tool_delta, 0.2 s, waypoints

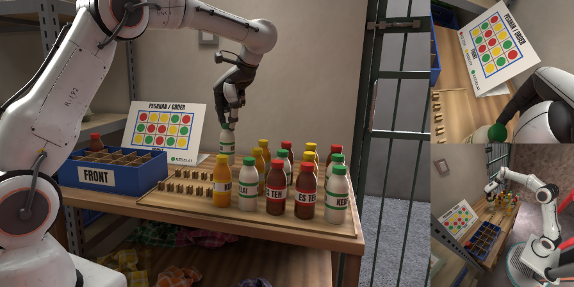R 37 190 996, 0 100 0, -45 0 89, 12, tips 21 42 176, 22 88 178, 9 62 97, -14 58 86, -30 57 78. Camera 379, 0 25 97, 100 0 0

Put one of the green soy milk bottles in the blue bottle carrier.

R540522473500500500488t502522493i503480493m500500497r500501497l500501498
